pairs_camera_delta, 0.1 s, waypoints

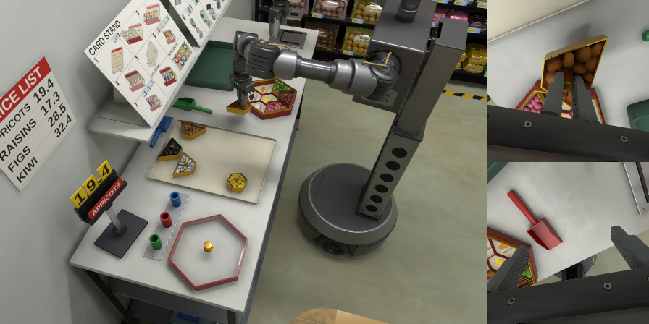R 168 -653 1788, 0 63 78, 56 -64 52, 110. L -6 -263 1580, 1 63 78, -66 -58 48, 13. Base. Camera 1186, -1 -63 -78

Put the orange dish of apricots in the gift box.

R: position x=+0 y=+0 z=+0 | L: position x=+42 y=-62 z=+50 rotation rx=-0.1 ry=+8.8 rz=+11.1 grip=-13 | base forward=+0 left=+0 turn_left=+0.0
